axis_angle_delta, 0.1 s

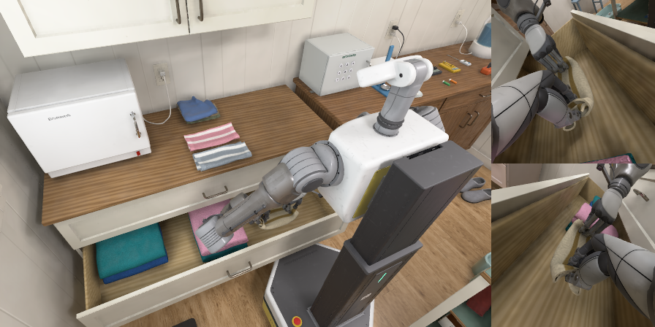R 349 9 129, 0 0 -100, 6 100 0, 6, tips 17 40 134, 26 62 136, 7 62 136, -11 55 131. L 349 188 129, 0 0 -100, -9 100 0, 7, tips 17 -39 134, 25 -61 136, 7 -63 135, -11 -55 131. Base. Camera -358 633 1375, 63 -31 -71, -42 -91 3

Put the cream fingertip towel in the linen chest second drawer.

right position: 0.0 -0.7 -2.6; rotation: -0.95 -0.10 -0.31 1.6; gripper: 0.0; thumb: 0.2 1.6 -0.6; index: -0.2 -1.1 -0.4; middle: -0.1 -0.9 -0.4; ring: 0.0 -0.1 0.0
left position: -0.1 -0.3 -2.5; rotation: 0.93 0.17 0.32 1.5; gripper: 0.0; thumb: 0.1 -1.4 -0.5; index: -0.2 1.0 -0.4; middle: 0.0 0.6 -0.2; ring: -0.1 0.1 -0.1
base: 0.0 0.0 0.0
